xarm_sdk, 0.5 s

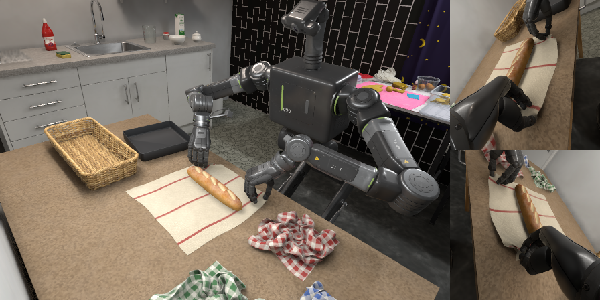R 437 -143 13, 0 0 -100, 67 74 0, 0, tips 17 42 120, 21 59 123, 5 47 124, -13 54 122, -28 55 109. L 426 112 15, 1 -1 -100, -69 73 -2, 18, tips 14 -15 125, 21 -47 124, 4 -48 125, -13 -47 122, -28 -49 110. Base. Camera 1006 583 603, -59 -64 -50, -75 66 4
right.set_servo_cartesian([437.5, -142.5, 13.4, -180.0, 0.2, 137.6])
right.set_gripper_position(0)
right.move_thumb(17.0, 41.7, 120.3)
right.move_index(20.6, 59.3, 123.2)
right.move_middle(4.6, 47.3, 123.8)
right.move_ring(-12.9, 53.7, 121.6)
right.move_little(-27.9, 55.5, 109.2)
left.set_servo_cartesian([426.0, 112.1, 15.4, -179.1, -0.1, -136.7])
left.set_gripper_position(156)
left.move_thumb(14.4, -14.8, 124.7)
left.move_index(21.2, -46.6, 124.3)
left.move_middle(4.0, -48.4, 125.4)
left.move_ring(-12.7, -47.4, 122.0)
left.move_little(-27.8, -49.4, 109.6)
base.move(0.0, 0.0, 0.0)

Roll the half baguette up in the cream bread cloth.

right.set_servo_cartesian([437.5, -142.5, 10.2, -180.0, 0.2, 137.5])
right.move_thumb(18.5, 63.0, 111.0)
right.move_index(20.0, 45.0, 118.9)
right.move_middle(5.0, 37.3, 120.3)
right.move_ring(-13.0, 48.5, 121.7)
right.move_little(-27.9, 50.9, 109.3)
left.set_servo_cartesian([426.3, 112.2, 11.7, -178.9, -0.2, -136.7])
left.set_gripper_position(0)
left.move_thumb(18.6, -60.2, 110.9)
left.move_index(18.4, -29.0, 115.3)
left.move_middle(5.3, -36.8, 119.9)
left.move_ring(-12.6, -46.5, 121.8)
left.move_little(-27.4, -48.5, 109.5)
base.move(-0.1, 0.2, 0.0)
